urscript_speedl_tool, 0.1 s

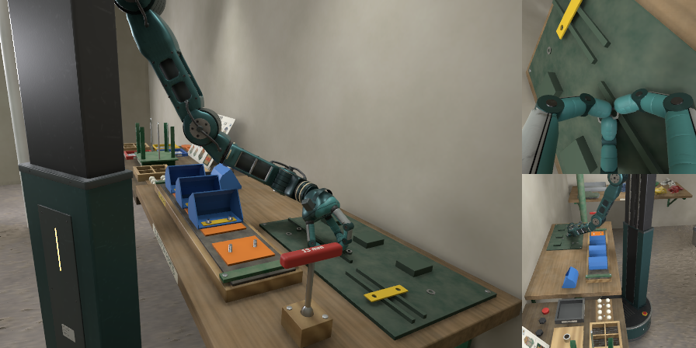R 209 371 717, 44 73 -53, -46 69 56, 9, tips 0 -6 136, 14 8 137, -14 8 137. Base. Camera 1242, 1 26 97, 100 -4 0

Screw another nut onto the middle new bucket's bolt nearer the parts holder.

speedl(in_tool([0.000, 0.000, 0.000, 0.00, 0.00, 0.00]), a=5)
rq_move(255)
set_thumb([0.000, 0.000, 0.000])
set_index([0.000, 0.000, 0.000])
set_middle([0.000, 0.000, 0.000])
set_base([0.000, 0.000, 0.00])
